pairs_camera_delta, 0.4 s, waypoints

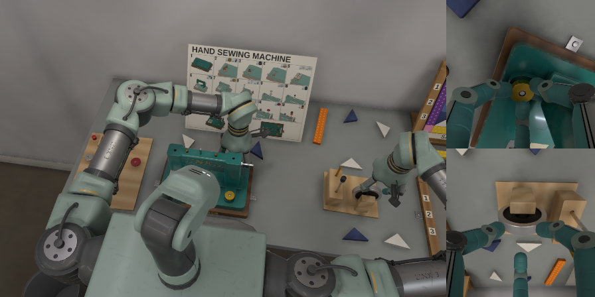R 440 104 1032, 1 44 90, -78 -56 28, 43, tips 0 -30 147, 25 15 147, -26 15 147. L 36 44 1146, -4 65 76, 70 56 -45, 21, tips 0 20 144, 12 -12 143, -17 -7 144. Base. Camera 1047, 1 -56 -83

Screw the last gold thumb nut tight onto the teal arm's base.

R: position x=+0 y=+0 z=+0 rotation rx=-0.3 ry=+0.2 rz=-0.4 grip=-1 thumb thumb_x=+0 thumb_y=+0 thumb_z=+0 index index_x=+0 index_y=+0 index_z=+0 middle middle_x=+0 middle_y=+0 middle_z=+0 | L: position x=+0 y=+0 z=-1 rotation rx=-0.1 ry=+5.4 rz=+8.1 grip=-14 thumb thumb_x=+0 thumb_y=-25 thumb_z=-15 index index_x=-22 index_y=+22 index_z=-20 middle middle_x=+33 middle_y=+16 middle_z=-25 | base forward=+0 left=+0 turn_left=+0.0
